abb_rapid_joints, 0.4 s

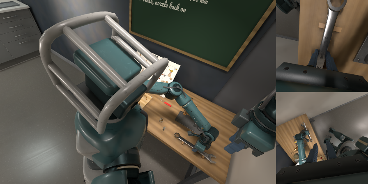R joints 142 37 -99 94 -46 109 -65, 358 -160 505, 1 0 -100, -80 -60 0, 28. L joints 81 -2 -112 54 -85 67 10, 521 -19 17, -1 0 -100, 73 69 -1, 25. Torso joints 423. Base. Camera 53 -253 850, 15 66 -73, 99 -15 7
T_ROB_R: MoveAbsJ [142.2,36.7,-98.9,94.1,-46.4,108.9,-64.9], vmax, fine, tool0;
T_ROB_R: g_MoveTo 27.8;
T_ROB_L: MoveAbsJ [80.5,-1.6,-111.6,54.2,-84.6,67.4,10.0], vmax, fine, tool0;
T_ROB_L: g_MoveTo 24.9;
Set_torso [423.2];
Set_base [0.0,0.0,0.0];

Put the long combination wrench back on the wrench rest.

T_ROB_L: MoveAbsJ [80.4,-1.7,-111.7,54.1,-84.7,67.3,9.9], vmax, fine, tool0;
T_ROB_L: g_MoveTo 39.9;
Set_base [0.0,0.2,0.0];
